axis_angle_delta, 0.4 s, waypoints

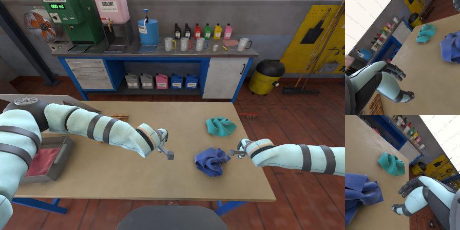R 372 -304 957, 0 0 -100, 92 -39 0, 28, tips 13 19 104, 18 60 105, 3 60 105. L 373 41 1022, 0 0 -100, -97 26 0, 39, tips 12 -13 105, 18 -65 105, 3 -65 105. Base. Head 0 45. Camera 85 -1 1504, 69 0 -72, 0 -100 0

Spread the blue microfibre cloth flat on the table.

right position: 2.0 2.3 -6.0; rotation: 0.00 0.00 -1.00 27.7; gripper: 2.7; thumb: 0.0 0.0 0.0; index: 0.0 0.0 0.0; middle: 0.0 0.0 0.0
left position: 0.0 0.0 0.0; rotation: -0.90 0.43 -0.10 0.1; gripper: 4.0; thumb: 0.0 0.0 0.0; index: 0.0 0.1 0.0; middle: 0.0 0.1 0.0
base: 0.0 0.0 0.0
